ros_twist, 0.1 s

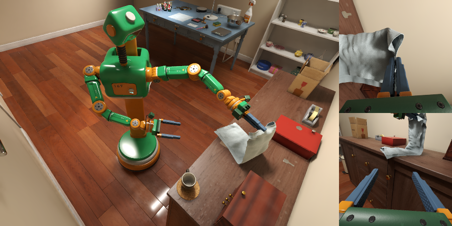R 349 302 830, 9 99 -11, 100 -9 0, 80. L 476 638 1000, 83 55 -11, 10 6 99, 3. Camera 908 200 1554, -69 6 -72, 4 100 5

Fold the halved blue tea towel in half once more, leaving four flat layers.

right_twist: {linear: {x: 0.000, y: 0.000, z: 0.000}, angular: {x: 0.00, y: 0.00, z: 0.00}}
right_gripper: {position: 0.080}
left_twist: {linear: {x: -0.094, y: -0.035, z: -0.076}, angular: {x: -0.11, y: 0.09, z: 0.01}}
left_gripper: {position: 0.004}
